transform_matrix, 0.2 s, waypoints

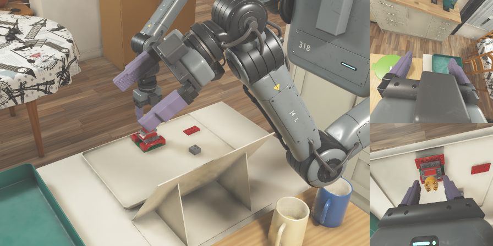R 261 -571 122, 0 0 -100, -100 -1 0, 57. L 659 52 639, 79 -20 -58, -12 -98 17, 94. Base. Camera 939 553 984, -50 -66 -56, -81 59 3
right matrix: 0.014 -1.000 0.001 0.261 -1.000 -0.014 0.001 -0.571 -0.001 -0.001 -1.000 0.122; gripper: 0.057
left matrix: 0.602 -0.123 0.789 0.659 0.066 -0.977 -0.203 0.052 0.796 0.174 -0.580 0.639; gripper: 0.094
base: 0.000 0.000 0.000

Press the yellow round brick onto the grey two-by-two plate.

right matrix: 0.014 -1.000 0.002 0.261 -1.000 -0.014 0.000 -0.571 0.000 -0.002 -1.000 0.122; gripper: 0.058
